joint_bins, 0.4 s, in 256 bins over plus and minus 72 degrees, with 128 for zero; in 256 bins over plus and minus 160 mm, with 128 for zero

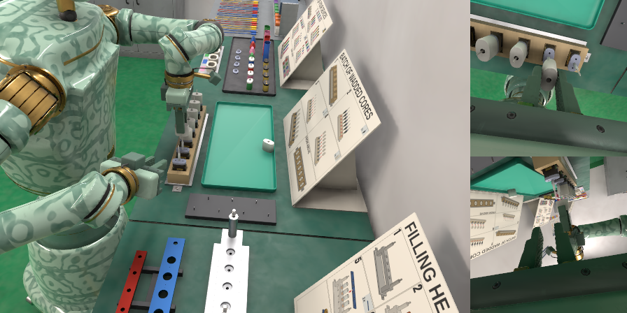R joints -32 66 45 135 152 -64 135, 359 -243 166, 26 91 -33, -96 28 1, 18. L joints 101 4 -77 107 -135 130 56, 379 -45 140, 1 0 -100, -1 -100 0, 20. Torso joints 226. Base. Camera 540 -873 678, -2 80 -60, 100 6 5

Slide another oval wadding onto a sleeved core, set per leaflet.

128 128 128 128 128 128 128 42 123 129 125 129 125 124 130 61 128 128 128 128
